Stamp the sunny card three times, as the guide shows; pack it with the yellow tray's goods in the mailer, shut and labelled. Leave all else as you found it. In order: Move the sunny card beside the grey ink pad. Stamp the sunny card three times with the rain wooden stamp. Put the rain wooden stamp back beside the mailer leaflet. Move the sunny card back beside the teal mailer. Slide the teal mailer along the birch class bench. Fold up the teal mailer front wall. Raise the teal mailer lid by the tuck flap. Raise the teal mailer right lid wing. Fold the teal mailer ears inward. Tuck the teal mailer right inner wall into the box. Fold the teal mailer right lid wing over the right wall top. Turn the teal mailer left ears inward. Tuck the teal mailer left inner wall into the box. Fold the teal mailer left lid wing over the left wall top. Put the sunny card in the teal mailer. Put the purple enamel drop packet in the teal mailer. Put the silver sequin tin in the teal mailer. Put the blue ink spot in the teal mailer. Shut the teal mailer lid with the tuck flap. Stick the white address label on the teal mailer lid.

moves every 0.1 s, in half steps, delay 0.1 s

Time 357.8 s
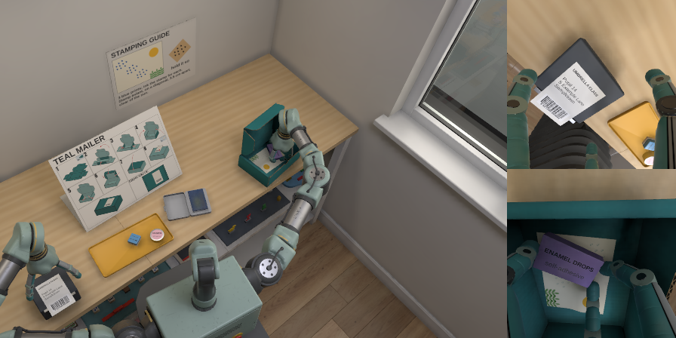C553 R568873545496600504531505405063t500422645i517509647m484512647e592816475 L384848396501600500449500586142t500582647i571459647m429459647e365806330

Rt500500501i495494498
Rt500500501i494498499m500499499
hold
hold
Rt500497499i505501499m498501500
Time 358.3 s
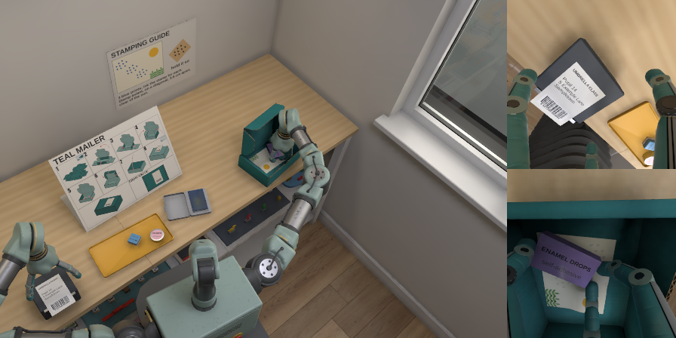C553 R568873545496600504532505405063t500418645i515507646m484510646e592816475 L384848396500600500449500586142t500582647i571459647m429459647e365806330

Rt500498500i505500499
Ri506500499
Rt500499501i504502501
Rt500498500i501503501
Rt500497499i499503501
